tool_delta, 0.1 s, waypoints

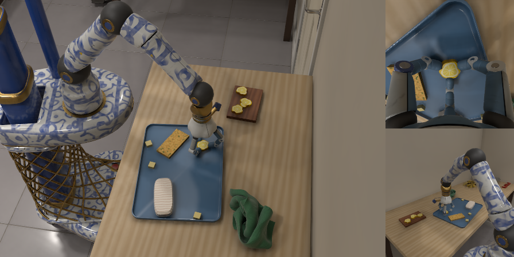R -4 1268 978, 1 100 0, 43 0 -90, 33, tips 0 -25 133, 21 12 133, -21 12 133. Base. Camera 1274, -2 77 64, 100 3 0

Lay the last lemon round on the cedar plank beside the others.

R500500495500500502496t500501500i498498500m502499499 B500500500
